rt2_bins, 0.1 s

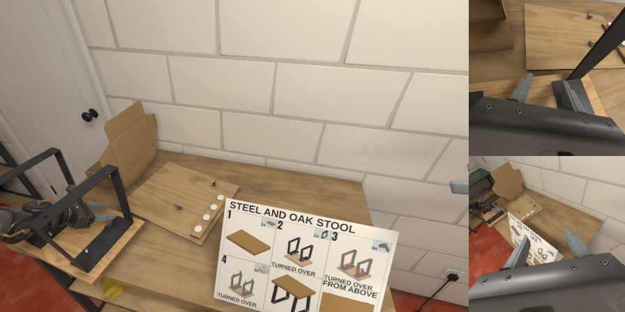R 482 -318 471, 58 58 -57, 71 -70 0, 70. L 586 574 59, 67 -41 -62, -52 -85 0, 56. Base. Camera 136 16 727, 78 14 -60, 18 -98 0

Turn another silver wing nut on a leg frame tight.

0 128 128 128 128 128 128 93 121 123 128 128 128 128 125 128 128 128
